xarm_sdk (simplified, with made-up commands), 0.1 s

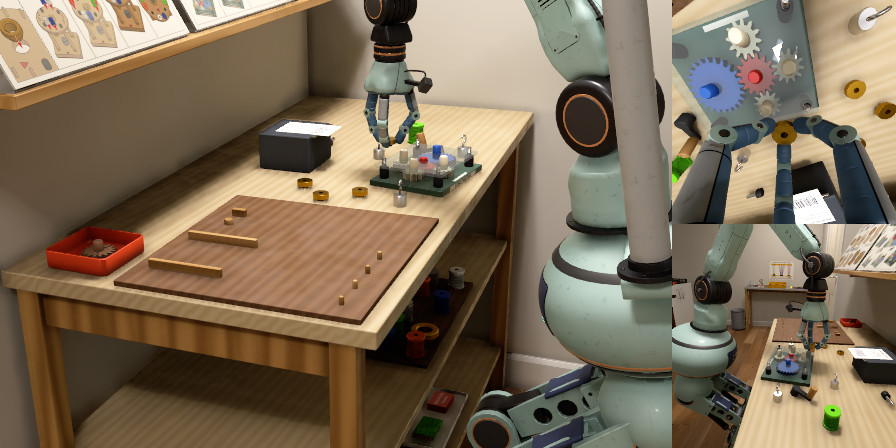R 373 -237 83, 0 0 -100, 84 55 0, 24, tips 0 -19 146, 18 10 146, -18 10 146. Base. Camera -100 1387 554, 32 -88 -36, -94 -33 -1
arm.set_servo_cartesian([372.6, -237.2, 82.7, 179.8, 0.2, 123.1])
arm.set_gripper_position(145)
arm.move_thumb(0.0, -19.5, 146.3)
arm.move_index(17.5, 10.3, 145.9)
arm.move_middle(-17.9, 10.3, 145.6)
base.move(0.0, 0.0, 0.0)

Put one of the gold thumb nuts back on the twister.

arm.set_servo_cartesian([332.2, -262.5, 85.8, 180.3, -0.3, 145.1])
arm.set_gripper_position(56)
arm.move_thumb(0.0, -9.2, 141.8)
arm.move_index(5.6, 2.5, 140.0)
arm.move_middle(-5.2, 3.9, 139.6)
base.move(-0.1, 0.1, 0.0)
